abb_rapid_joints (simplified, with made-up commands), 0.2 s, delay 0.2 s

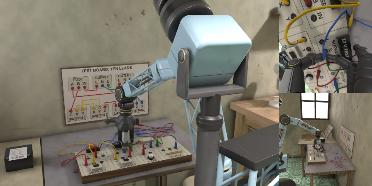R joints 3 12 8 108 1 60 36, 624 48 885, -1 4 -100, 85 -52 -3, 4, tips 0 -16 159, 30 95 176, 0 11 161, -30 95 176. Torso joints 239. Camera -469 645 1519, 82 -51 -27, -53 -85 0
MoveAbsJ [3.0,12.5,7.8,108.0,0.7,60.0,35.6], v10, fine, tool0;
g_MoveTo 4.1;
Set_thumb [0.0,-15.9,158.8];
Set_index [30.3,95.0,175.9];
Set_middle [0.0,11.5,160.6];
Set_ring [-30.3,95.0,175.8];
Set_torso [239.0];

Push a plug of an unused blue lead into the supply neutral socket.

MoveAbsJ [3.0,12.5,7.8,107.8,0.7,60.4,35.6], v10, fine, tool0;
g_MoveTo 0.0;
Set_thumb [0.0,-2.4,150.2];
Set_index [30.3,98.5,174.4];
Set_middle [0.0,-9.5,147.2];
Set_ring [-30.3,98.4,174.3];
